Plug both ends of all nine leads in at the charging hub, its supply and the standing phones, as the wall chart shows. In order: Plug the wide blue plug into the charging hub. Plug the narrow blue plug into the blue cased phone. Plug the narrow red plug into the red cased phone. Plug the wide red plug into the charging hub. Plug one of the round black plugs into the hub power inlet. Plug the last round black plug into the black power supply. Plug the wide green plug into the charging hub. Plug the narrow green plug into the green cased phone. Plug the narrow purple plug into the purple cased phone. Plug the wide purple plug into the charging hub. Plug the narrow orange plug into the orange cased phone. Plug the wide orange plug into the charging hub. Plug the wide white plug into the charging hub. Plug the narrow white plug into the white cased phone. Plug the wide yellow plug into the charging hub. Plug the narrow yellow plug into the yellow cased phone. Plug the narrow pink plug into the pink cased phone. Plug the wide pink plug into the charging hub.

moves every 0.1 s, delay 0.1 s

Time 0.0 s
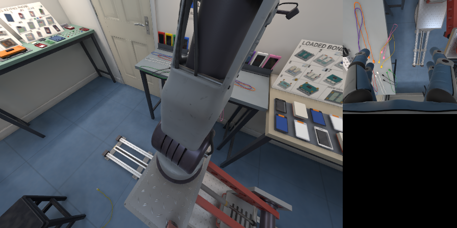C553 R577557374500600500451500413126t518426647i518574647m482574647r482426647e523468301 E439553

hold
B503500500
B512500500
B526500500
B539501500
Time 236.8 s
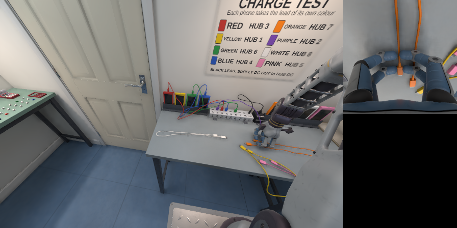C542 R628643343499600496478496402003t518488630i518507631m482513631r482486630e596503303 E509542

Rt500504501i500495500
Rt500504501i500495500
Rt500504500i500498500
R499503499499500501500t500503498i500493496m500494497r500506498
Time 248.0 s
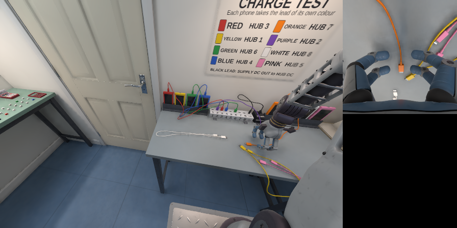C542 R619636338500600500483500401040t518473631i518529631m482529631r482471631e589494295 E509542

R497512499i500494500m500495500r500505500
R497511499t500502500i500495500m500495500r500505500
R498511500i500495500m500495500r500505500
R499510499t500502500i500495500m500495500r500505500
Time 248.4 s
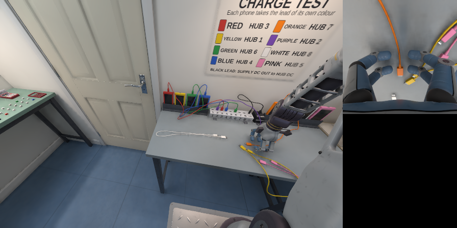C542 R618640337500600500483500401030t518476631i518523631m482523631r482477631e590496298 E509542

R500508499t500503500i500495500m500495500r500505500
R500506500t500503500i500495500m500495500r500505500
R500504501t500504500i500495500m500495500r500505500
R500503500t500504500i500495500m500495500r500505500
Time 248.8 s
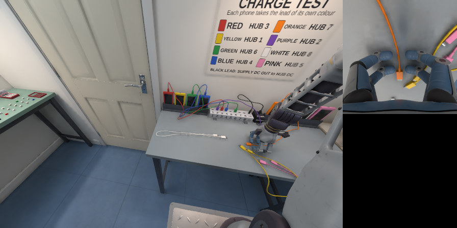C542 R618643337500600500483500401022t518480631i518518631m482518631r482482631e591498300 E509542

Rt500504500i500495500m500495500r500505500
Rt500504500i500495500m500495500r500505500
R500503500t500504500i500495500m500495500r500505500
Rt500504500i500496500m500496500r500505500
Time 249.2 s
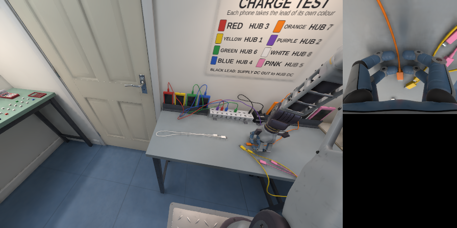C542 R618643337500600500483500401012t518484630i518512630m482512630r482488630e591498300 E509542

Rt500504501i500496501m500496501r500504501
Rt500504501i500496501m500496501r500504501
Rt500504501i500496501m500501501r500499501
R500497501501499499500t500504500i500495500m500501500r500499500
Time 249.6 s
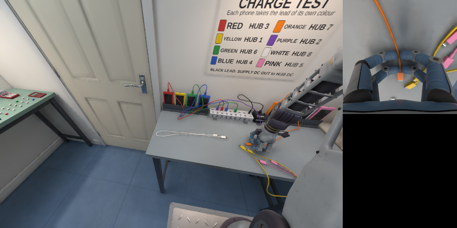C542 R618643337500600500483500401002t518489631i518507631m482509631r482491631e591498300 E509542

R500487503503498497500t500505500i500495500
R499476507508493493500t500505500i500495500
R499471512513486488500t500506499i500494499
R499471517517480485500t500504497i500493496m500495498r500505498
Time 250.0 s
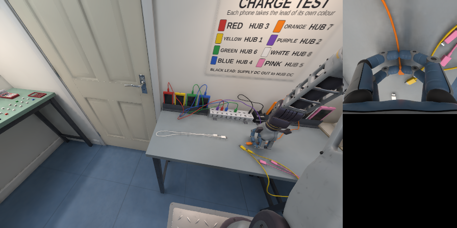C542 R618637340506599508490509401000t518492633i518506633m482510631r482490631e588495296 E509542

R500471522518479483500t500510492i500484488m500486492r500514492
R500472525518479482500t500515487i500477481m500479486r500521486
R499473529518479482500t500517487i500476480m500481487r500519487
R499475531517479481500r500519487
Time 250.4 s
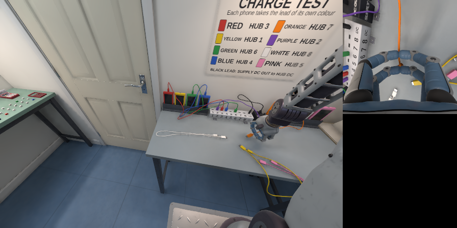C542 R619625349522591536524531408000t518492632i518505632m482505628r482495628e581487289 E509542

R500476534517479481500
R500478537517480481500i500476481
R500481539518481480500
R499485540518481479500
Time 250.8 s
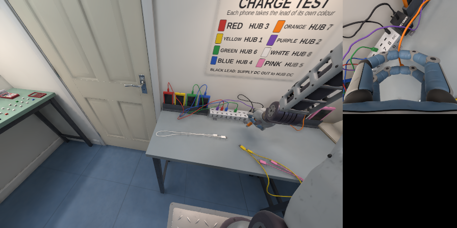C542 R619615365530572563557539428000t518492632i518505632m482505628r482495629e578485288 E509542

R500488540518482479500
R500492540518483479500
R500496538519484479500
R500501536520485478500
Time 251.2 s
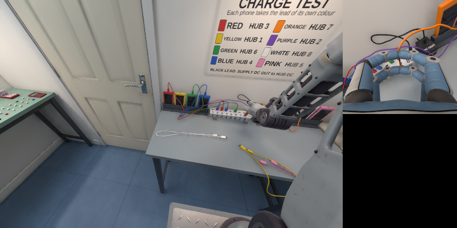C542 R619610381529545585583533455000t518492633i518505632m482505628r482495629e582492297 E509542

R500506532520487478500
R501509527520489479500i500476481
R501511521519492481500
R501511514516494485500r500519487
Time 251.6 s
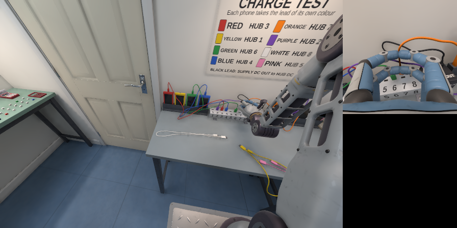C542 R619611395521509597597513478000t518492633i518505632m482505628r482495629e593514314 E509542

R499509508513496489500
R500506504509498493500t500517486m500481487
R500506502
R500504500
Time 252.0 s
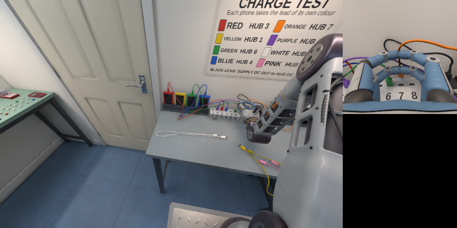C542 R618613397517494598598504483000t518492633i518505632m482506629r482495629e597524319 E509542

R500503500
hold
R500502500
hold
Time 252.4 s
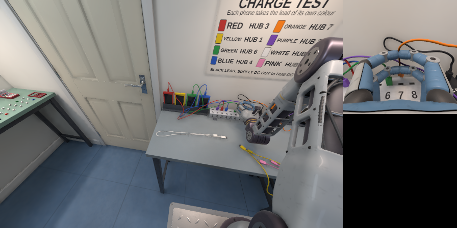C542 R618614397517494598598504483000t518492633i518505632m482505629r482495629e598526320 E509542

R500502500
hold
hold
hold
